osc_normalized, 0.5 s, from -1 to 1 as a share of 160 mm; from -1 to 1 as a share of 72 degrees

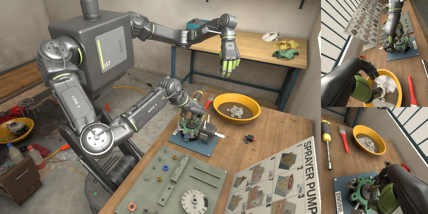R 451 30 909, 0 1 -100, 72 70 1, 7, tips 18 30 107, 18 61 108, 6 45 64, -11 42 57, -22 42 52. L 493 282 1032, 2 -1 -100, -48 87 -2, 26, tips 15 -26 124, 23 -67 125, 6 -67 125, -10 -40 66, -21 -39 60. Base. Camera 662 -599 1476, -40 69 -60, 87 49 -2

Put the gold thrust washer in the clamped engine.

[-0.003, 0.003, -0.083, 0.000, 0.000, 0.000, 1.00, 0.000, 0.000, 0.000, 0.000, 0.000, 0.000, 0.000, 0.000, 0.000, 0.000, 0.000, 0.000, 0.000, 0.000, 0.000, 0.000, 0.000, 0.000, 0.000, 0.000, 0.000, 0.46, 0.000, 0.000, 0.000, 0.000, 0.000, 0.000, 0.000, 0.000, 0.000, 0.000, 0.000, 0.000, 0.000, 0.000, 0.000, 0.000, 0.000, 0.000]
